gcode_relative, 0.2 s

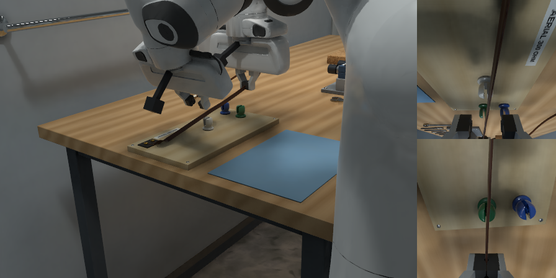R 591 10 82, 0 0 -100, 100 8 0, 1. L 578 170 80, 5 -43 -90, 99 12 0, 26. Camera -116 737 341, 71 -61 -36, -66 -75 -4

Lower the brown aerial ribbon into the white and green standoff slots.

T1 G91 G1 X0.0 Y-0.1 Z0.0 A0.0 B0.0 C0.0 S0.0
T2 G91 G1 X-0.2 Y-1.0 Z-14.2 A-0.8 B0.2 C0.0 S26.4
